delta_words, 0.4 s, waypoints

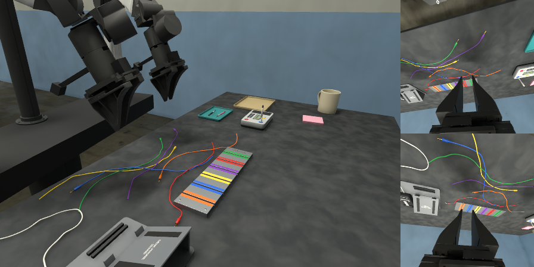R -175 210 523, 47 88 -11, 29 -3 96, 21. L -99 217 780, 37 90 -22, 58 -4 82, 21. Camera 361, 1 40 92, 100 -2 0

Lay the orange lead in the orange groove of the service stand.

R right 34 down 24 away 17 tipnear 1 cw 28 tipleft 4 L left 2 down 18 away 9 tipaway 8 cw 36 tipleft 4
